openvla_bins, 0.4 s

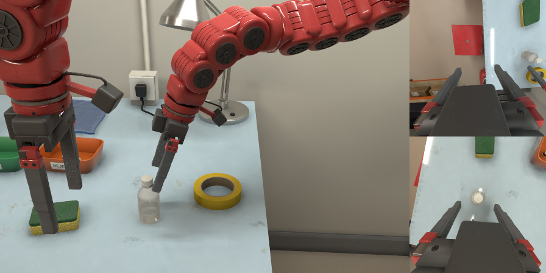R -97 75 841, -34 84 42, -11 -48 87, 80. L -186 84 539, 0 88 48, 6 -48 87, 80. Camera 589, 0 -88 -48

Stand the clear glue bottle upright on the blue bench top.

112 167 148 128 128 129 223 128 128 128 128 128 128 255
